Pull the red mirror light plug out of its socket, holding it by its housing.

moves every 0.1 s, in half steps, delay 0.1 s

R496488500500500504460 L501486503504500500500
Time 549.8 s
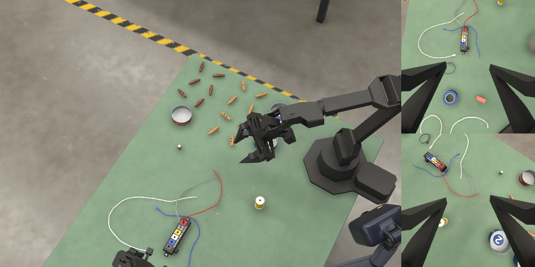C560 R528913469446583490482500598066 L467907382522586546587504451066

R485492494500496504460
R471498487499490506460
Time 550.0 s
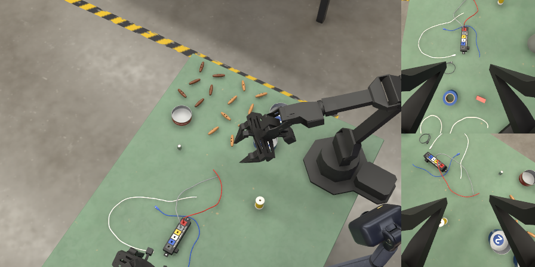C560 R528913469446583490482500598056 L467907382522586546587504451066

R448510474498480508460
R426516460495470509468
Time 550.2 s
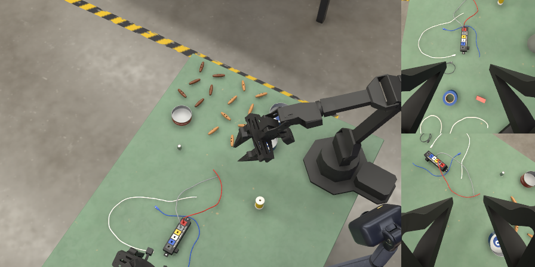C560 R526916467446583487477500597038 L467907382522586546587504451066

R412522453494464511500
R409528449494462511500
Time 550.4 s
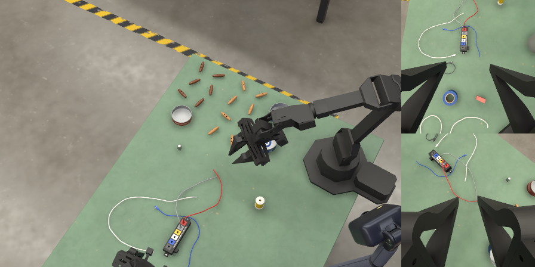C560 R520919464447583481466500594020 L467907382522586546587504451066

R410530447494462511500
R411532445494462511500
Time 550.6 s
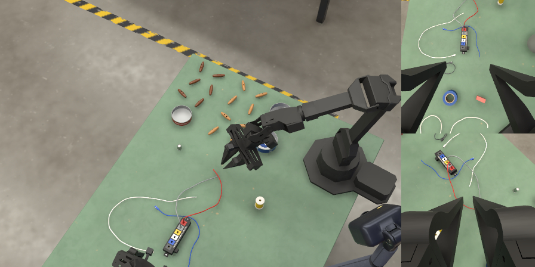C560 R514923459449582474455500590015 L467907382522586546587504451066

R412534444494460511500
R414536440493460510500
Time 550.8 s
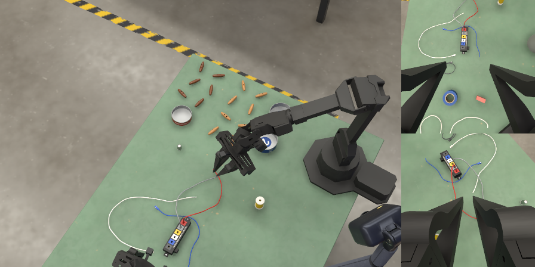C560 R508927455451581468445500583015 L467907382522586546587504451066

R417538439493460510500
R420540438493460510500
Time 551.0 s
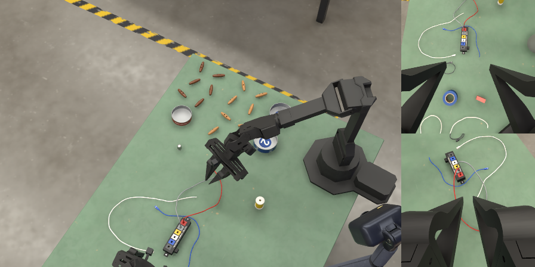C560 R502931450454580461435500576015 L467907382522586546587504451066

R425542437493460508500
R431542433493458508500
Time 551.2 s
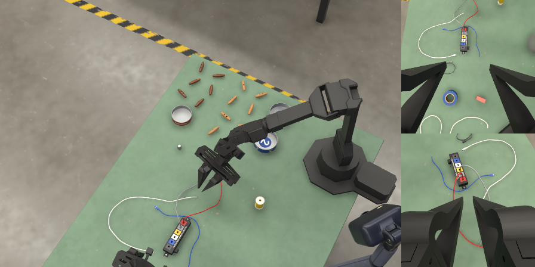C560 R497936446458579455427500568015 L467907382522586546587504451066

R439538435493462508500
R451534439495466509500
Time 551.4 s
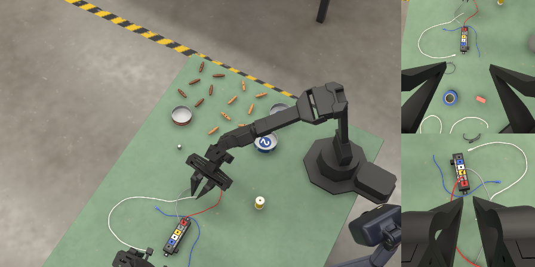C560 R493941442463578450420500560015 L467907382522586546587504451066

R462522452495474509500
R472510464496482507500
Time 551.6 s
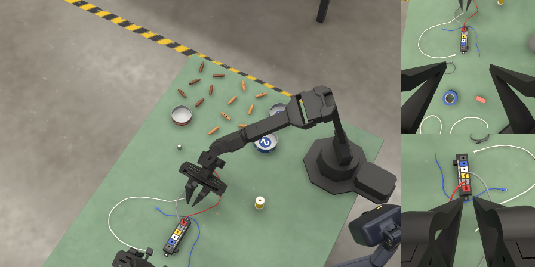C560 R490945438466578447415500553015 L467907382522586546587504451066

R479498475
hold
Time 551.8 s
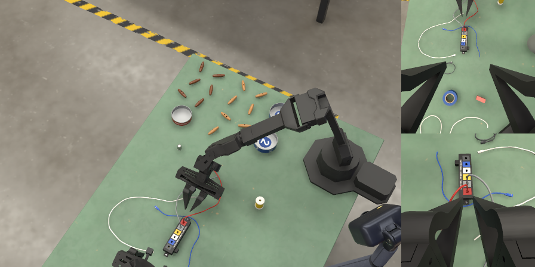C560 R489947437468577445414500550015 L467907382522586546587504451066

hold
hold
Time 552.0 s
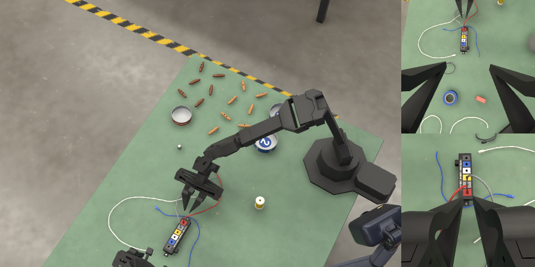C560 R489947436468577445413500550015 L467907382522586546587504451066

hold
R486484488
R483492484
R480500478495500504500
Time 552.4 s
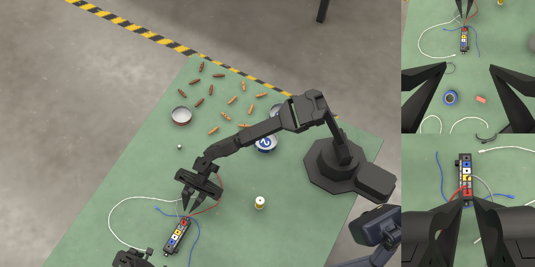C560 R489948436468577445413500550015 L467907382522586546587504451066

R477508472495502502500
R474512468495502502500
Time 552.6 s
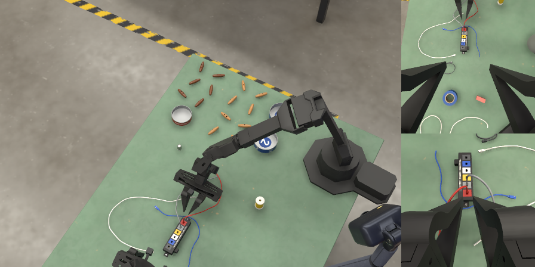C560 R488949435469577445414501550015 L467907382522586546587504451066

R474514468495502502500
R476510469495502502500
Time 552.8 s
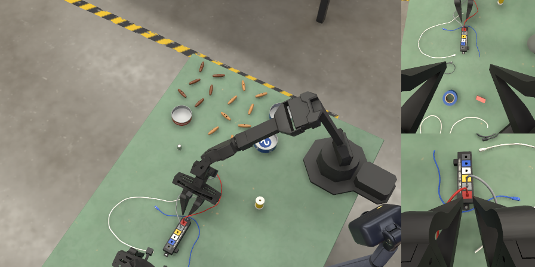C560 R487952433469577444414502551015 L467907382522586546587504451066

R478504474495502502500
R480496478
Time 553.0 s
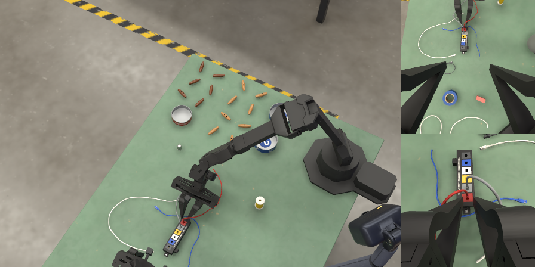C560 R486954432470577444414504551015 L467907382522586546587504451066

R483490482
hold
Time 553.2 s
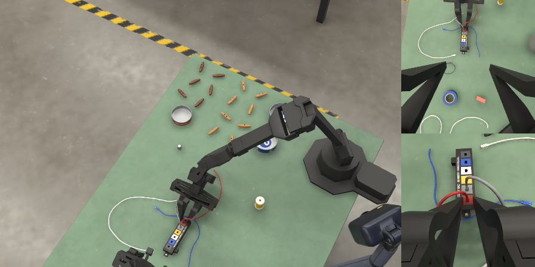C560 R485955431470577443414505551015 L467907382522586546587504451066

hold
hold
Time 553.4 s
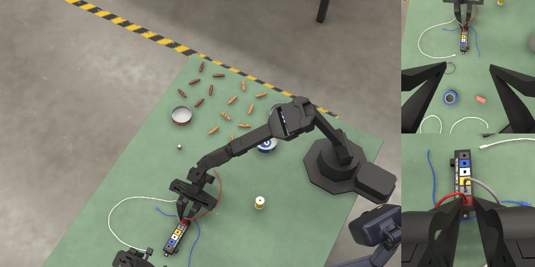C560 R485955431470576443415505552015 L467907382522586546587504451066

hold
R491488486498500504485
hold
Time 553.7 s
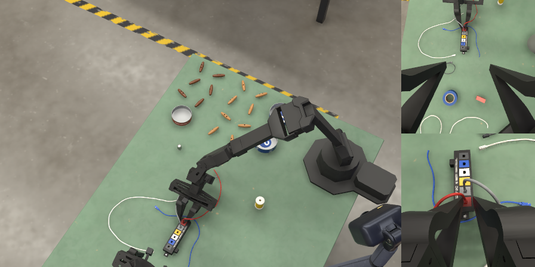C560 R485955431470576443415505552015 L467907382522586546587504451066

hold
hold
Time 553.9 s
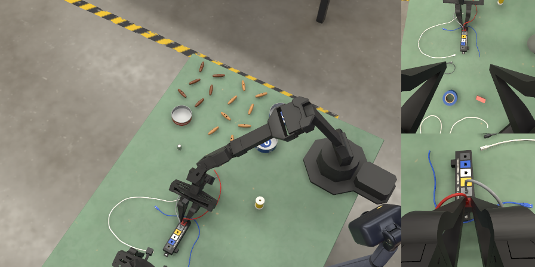C560 R485955430470576443414505551005 L467907382522586546587504451066

hold
hold
hold
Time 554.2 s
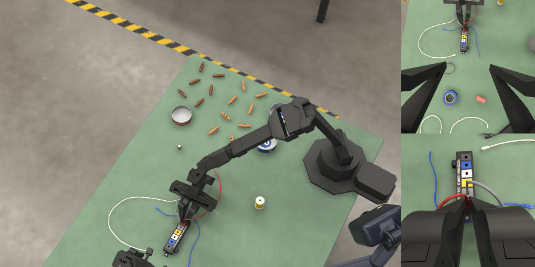C560 R485955430470576443414505551004 L467907382522586546587504451066

hold
R488474493499500506500
R489462492
R487454491501498507500
R488446489
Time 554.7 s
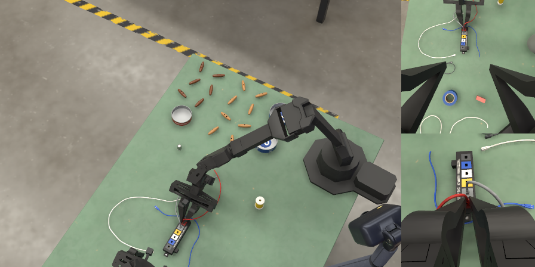C560 R485955430470577443414505551004 L467907382522586546587504451066

R488436489
R488428489497498510500
